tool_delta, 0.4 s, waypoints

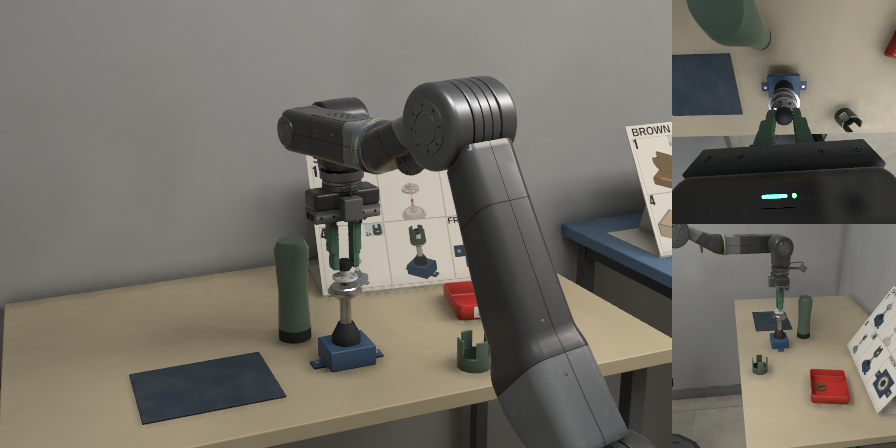R -1 466 1320, 0 100 0, 92 0 39, 24. Base. Camera 645, -1 29 96, 100 3 0

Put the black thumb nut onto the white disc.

R501500502500500601477 B500500500
